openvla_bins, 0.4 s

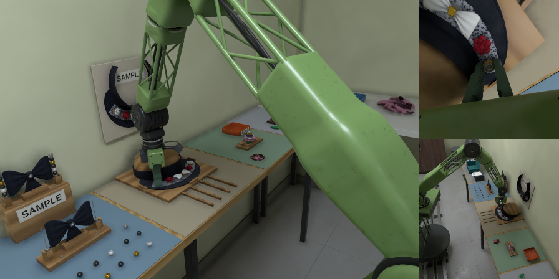R -173 149 1069, 4 92 39, 29 36 -89, 21. Base. Camera 558, -4 -92 -38

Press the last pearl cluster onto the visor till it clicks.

128 120 125 128 128 128 0 128 128 128
